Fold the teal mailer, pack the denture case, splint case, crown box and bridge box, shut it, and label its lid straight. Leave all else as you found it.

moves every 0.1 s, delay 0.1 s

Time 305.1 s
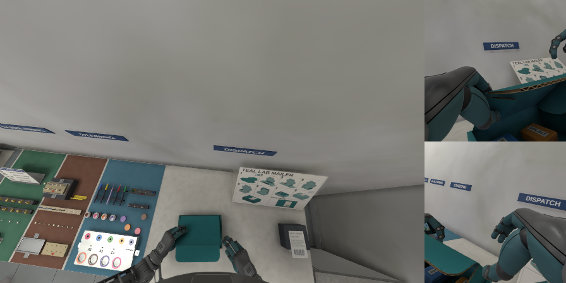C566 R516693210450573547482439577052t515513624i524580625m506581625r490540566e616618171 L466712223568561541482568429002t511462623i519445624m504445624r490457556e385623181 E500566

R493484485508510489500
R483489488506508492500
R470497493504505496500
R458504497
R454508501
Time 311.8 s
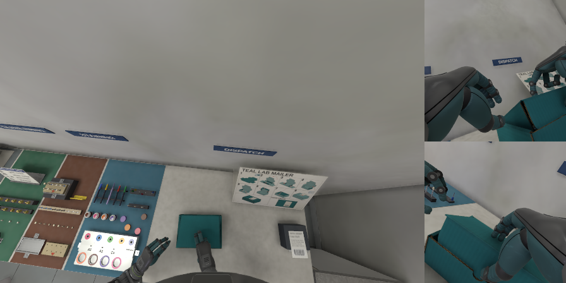C566 R484717211479594528483469593060t516509624i524583625m507586625r490541560e572629154 L445712211568551553483581444023t515472624i524435625m506435625r490459566e386624180 E500566

R500507491492500497500i499512500m500509501r500499504e498499498
R500507493493500497500t500495499i499510499m500508500r500499504e496499499
R500508493494500496500t500499500i500502500r500500503e496501500
R500508495495500497500i500497500e497503502
R499508496496500497500m499498500e497504504
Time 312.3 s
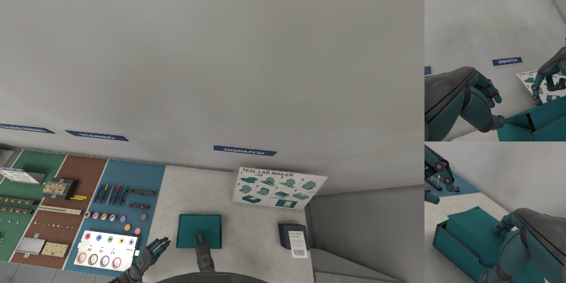C566 R485720207484597517482480596081t515501624i524596625m507599625r490540565e571629153 L445712211568551553483581444023t515472624i524435625m506435625r490459566e386624180 E500566

R499508497m499496501
R500508498499500498500m499494501
R501508498m500493501
R501510498m500492502
R501510498498500500500m501490502
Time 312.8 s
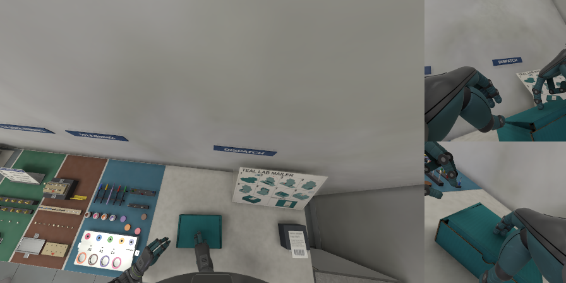C566 R484722206487598517482481596080t515501625i524593625m506600624r490540566e570630154 L445712211568551553483581444023t515472624i524435625m506435625r490459566e386624180 E500566

R501510498m501489503
Rm501488503
Rm501487503
Ri500499501m501486503
Rm501485502
R501508497t500504500i500494501m500488502
